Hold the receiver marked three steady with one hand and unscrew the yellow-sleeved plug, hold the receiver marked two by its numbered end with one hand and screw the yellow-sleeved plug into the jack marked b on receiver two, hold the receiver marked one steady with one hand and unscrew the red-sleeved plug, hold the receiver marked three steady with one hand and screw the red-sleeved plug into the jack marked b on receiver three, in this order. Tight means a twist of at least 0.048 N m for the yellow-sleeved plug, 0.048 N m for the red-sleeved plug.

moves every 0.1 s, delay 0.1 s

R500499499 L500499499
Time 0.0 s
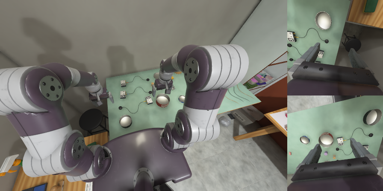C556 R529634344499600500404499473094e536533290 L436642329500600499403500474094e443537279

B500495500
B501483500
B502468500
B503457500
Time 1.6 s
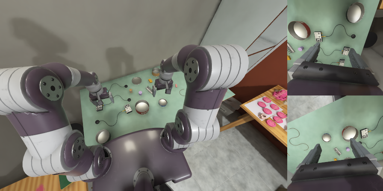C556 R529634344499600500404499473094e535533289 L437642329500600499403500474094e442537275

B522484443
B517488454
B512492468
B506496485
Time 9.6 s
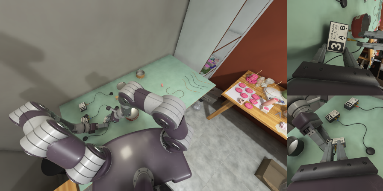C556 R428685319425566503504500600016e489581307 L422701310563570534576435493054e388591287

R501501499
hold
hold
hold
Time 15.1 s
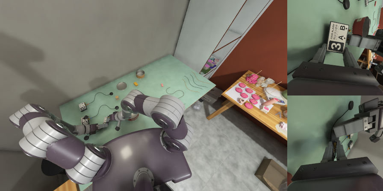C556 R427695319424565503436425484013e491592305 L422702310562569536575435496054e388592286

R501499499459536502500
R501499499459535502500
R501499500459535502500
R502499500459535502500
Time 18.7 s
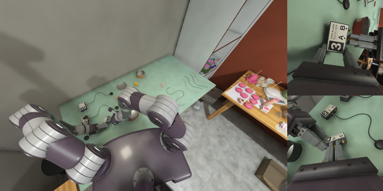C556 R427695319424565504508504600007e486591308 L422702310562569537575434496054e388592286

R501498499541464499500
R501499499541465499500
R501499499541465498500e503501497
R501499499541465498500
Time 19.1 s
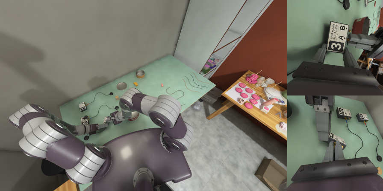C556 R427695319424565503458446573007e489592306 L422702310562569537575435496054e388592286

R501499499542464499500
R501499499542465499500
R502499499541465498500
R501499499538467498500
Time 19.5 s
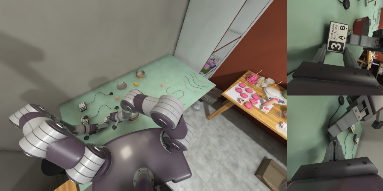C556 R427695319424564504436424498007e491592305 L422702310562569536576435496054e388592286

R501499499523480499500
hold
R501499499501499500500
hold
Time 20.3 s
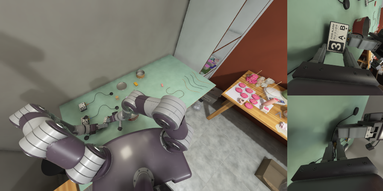C556 R427695319424565503442435451013e493593304 L422702310562569536575434496054e388592286

R501499499497503501500
R501499499482515501500
R501499499467528502500
R501499500460534502500
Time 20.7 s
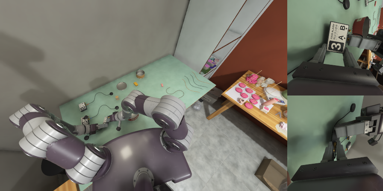C556 R427695319424565503437427474013e492593304 L422702310562569536575435496054e388592286

R501499500459535502500
R501500499459535502500
R501499499459535502500
R502499499458536502500
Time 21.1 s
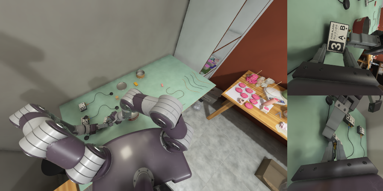C556 R427695319424565503447435554013e489592306 L422702310562569536575435496054e388592286

R501499499458536502500
R501499499459535502500
R501499500459535502500
R501499500459535502500
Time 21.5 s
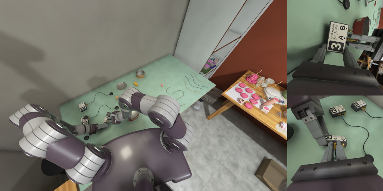C556 R427694319424565504493486599013e487591307 L422702310562569536575435496054e388592286

R501499499459535502500
R501499499459535502500
R501499499459535502500
R502499499459535502500
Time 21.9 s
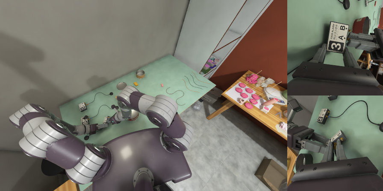C556 R427695319424565503543546577013e485590308 L422702310562569536575435496054e388592286

R502499499459535502500
R501499500459535502500
R501499499459535502500
R501499499459535502500
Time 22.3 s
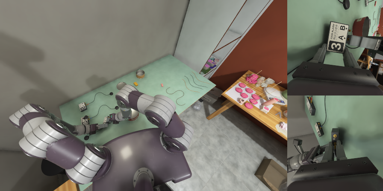C556 R427695319424565503565576505013e484590310 L422702310562569536575435496054e388592286

R501499499462532501500
R501499500476520501500
hold
hold
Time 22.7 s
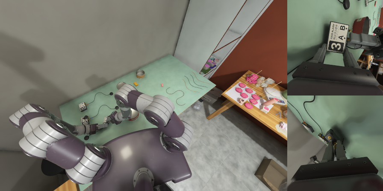C556 R427695319424565503554567449013e483590310 L422702310562569536575434496054e388592286

R501499499500500500486
hold
hold
hold
R501499499504497500500
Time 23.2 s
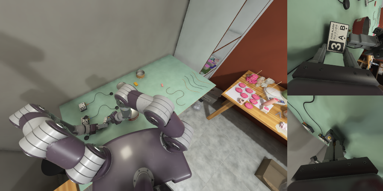C556 R427695319424565503554566448007e482590310 L422702310562569536575434496054e388592286

R501499499518485499500
R501499499533472499500
R501499499540466499500
R501499500542465499500
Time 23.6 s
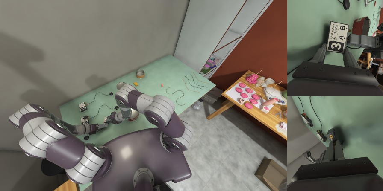C556 R427695319424565503563575481007e483590310 L422702310562569536575434496054e388592286

R501499500542465499500
R501499499541465498500
R501499499541465498500
R501499499542465499500
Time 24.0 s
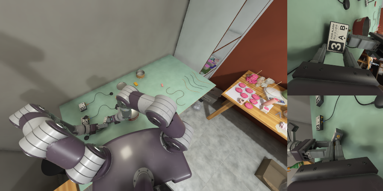C556 R427695319424565503553559560007e485590309 L422702310562569536575434496054e388592286

R501499499541465499500e502501499
R501499499541464498500
R501499500541465498500
R501499499541465499500
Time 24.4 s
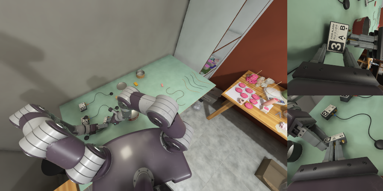C556 R427695319424565504508504600007e486591308 L422702310562569536575434496054e388592286

R501499499541465499500
R501499499541464499500
R501499499541465498500
R501499499542465498500
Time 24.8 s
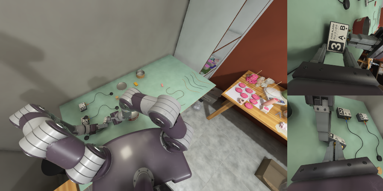C556 R427695319424565503458446573007e488591307 L422702310562569536576435496054e388592286

R501499499541465498500
R501499499541465498500
R501499499541464499500e504502498
R501499499538467499500
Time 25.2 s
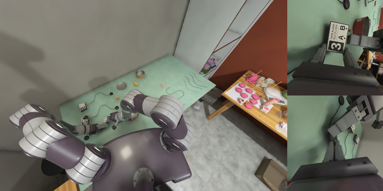C556 R427695319424565504435424498007e491592305 L422702310562569536576435496054e388592286

R501499499524480499500
hold
R501499499501499500500
hold
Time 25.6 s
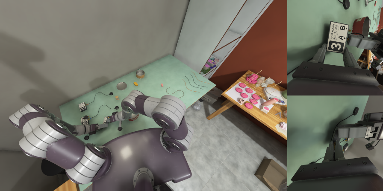C556 R427694319424565504442435451007e492593304 L422702310562569536575435496054e388592286

hold
R502499499500500500510
R501499499500500500506
R501499500497503501500
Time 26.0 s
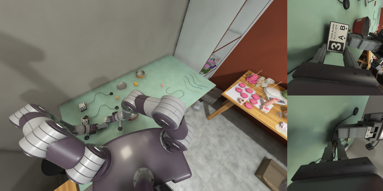C556 R427694319424565503442435451017e492592304 L422702310562569536575434496054e388592286

R501499500482515501500
R501499499467528502500
R501499499460534502500
R502499499459535502500
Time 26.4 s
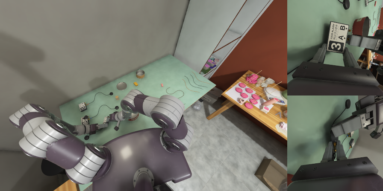C556 R427694319424565503435424495013e491592305 L422702310562569536575435496054e388592286

R502499499459535502500
R501499499459535502500
R501499500459535502500
R501499500459535502500
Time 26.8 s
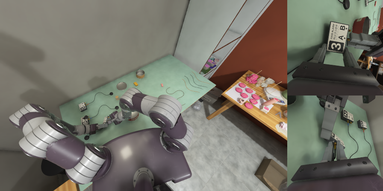C556 R427694319424565504456444570013e488591306 L422702310562569536575435496054e388592286

R501499499459535502500
R501499499459535502500
R501499499459535502500
R501499500458536502500
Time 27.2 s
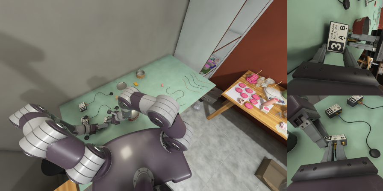C556 R427694319424565503506502600013e486590308 L422702310562569536575435496054e388592286

R501500499459535502500
R501499499459535502500
R501499499459536502500
R501499500459535502500
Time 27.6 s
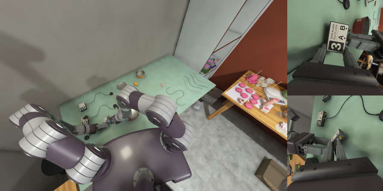C556 R427694319424565503552558563013e485590309 L422702310562569536575435496054e388592286

R502499499459535502500
R502499499459535502500
R501499499459535502500
R501499500462532502500
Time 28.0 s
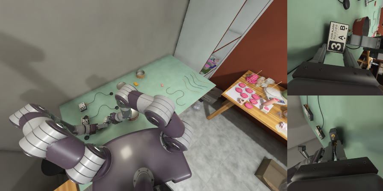C556 R427694319424565504563576485013e483590310 L422702310562569536575435496054e388592286

R501499499476520501500
hold
R502499499499501500500
R502499499500500500486
